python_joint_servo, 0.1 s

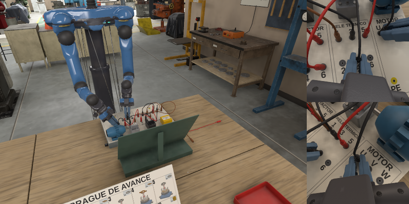R joints -8 15 90 28 -78 -46, 600 -36 64, 36 51 -78, 82 -57 0, 11. L joints -19 -1 110 1 -68 -1, 543 54 69, 61 -22 -76, -34 -94 0, 10. Torso joints 731. Base. Camera 1640 -204 846, -79 33 -51, 39 92 -2
right.servo_j([-0.148, 0.257, 1.573, 0.482, -1.353, -0.804])
right.gripper.move(0.011)
left.servo_j([-0.332, -0.014, 1.912, 0.011, -1.190, -0.017])
left.gripper.move(0.010)
torso.move(0.731)
base.move(0.000, 0.000, 0.000)

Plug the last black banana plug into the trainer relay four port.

right.servo_j([-0.147, 0.258, 1.569, 0.483, -1.351, -0.805])
right.gripper.move(0.026)
left.servo_j([-0.331, -0.012, 1.909, 0.012, -1.189, -0.017])
left.gripper.move(0.025)
